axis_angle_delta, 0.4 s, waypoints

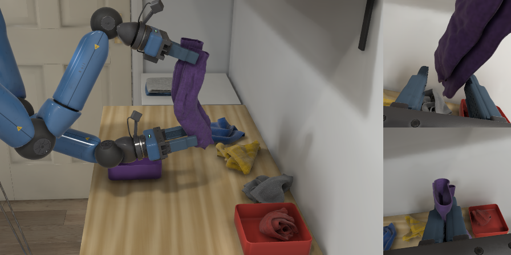R 638 13 1238, 93 5 -37, 5 -100 0, 7. L 642 24 1011, 98 10 18, 10 -99 0, 56. Base. Camera 501 -1135 1590, 11 90 -43, 99 -11 3

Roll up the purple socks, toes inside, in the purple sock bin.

right position: 0.0 0.1 0.0; rotation: -0.92 -0.19 0.34 0.1; gripper: 0.0
left position: 1.6 0.3 0.2; rotation: -0.22 0.36 0.91 0.2; gripper: 5.3
base: 0.1 0.0 0.0
